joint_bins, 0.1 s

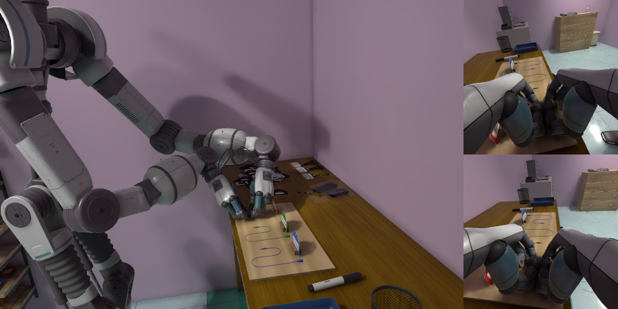R joints 26 1 -56 86 -31 -107 149, 572 66 9, 56 3 -82, 1 -100 -4, 0, tips 21 47 132, 27 67 136, 9 56 79. L joints 36 21 -33 73 73 -83 -46, 589 70 8, -40 -10 -91, -28 96 1, 0, tips 21 -51 132, 27 -66 137, 9 -55 79. Torso joints 564. Base. Camera 622 -949 535, -8 96 -28, 99 6 -8

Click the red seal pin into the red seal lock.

128 128 128 128 128 128 128 0 128 128 128 128 128 128 128 128 128 129 127 128 126 128 128 127 0 128 128 128 128 128 128 128 128 128 128 128 128 128
